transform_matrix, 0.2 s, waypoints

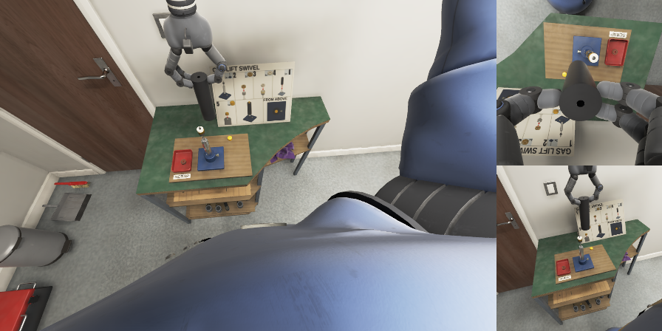R 621 -5 419, 1 3 -100, 17 99 3, 40, tips 0 -32 159, 15 31 160, -15 29 161. Base. Camera 119 -21 762, 46 -13 -88, -26 -96 0
matrix: -0.986 0.166 0.012 0.621 0.166 0.986 0.029 -0.005 -0.007 0.030 -1.000 0.419; gripper: 0.040; thumb: 0.000 -0.032 0.159; index: 0.015 0.031 0.160; middle: -0.015 0.029 0.161
base: 0.000 0.000 0.000

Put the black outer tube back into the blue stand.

matrix: -0.986 0.165 0.007 0.600 0.166 0.986 0.032 0.041 -0.001 0.033 -0.999 0.410; gripper: 0.025; thumb: 0.000 -0.017 0.153; index: 0.015 0.020 0.156; middle: -0.015 0.016 0.156
